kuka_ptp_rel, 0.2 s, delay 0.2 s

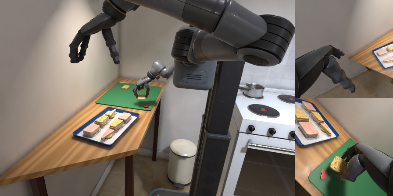R joints -45 75 -15 140 1 -37 61, 326 -290 82, -1 1 -100, 99 14 -1, 47, tips 17 14 124, 26 77 125, 6 77 124, -13 42 58. L joints 98 144 -78 129 -69 70 -172, 360 365 465, -1 0 -100, -100 0 1, 96, tips 17 13 122, 29 -106 123, 6 -107 125, -18 -107 121. Torso joints 812. Base. Camera 127 940 603, 12 -91 -40, -99 -15 5

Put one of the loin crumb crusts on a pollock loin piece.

R: PTP_REL {A1 12.87, A2 -11.31, A3 -10.09, A4 -2.96, A5 -2.53, A6 -12.31, A7 0.19}
R: GRIP(31.9)
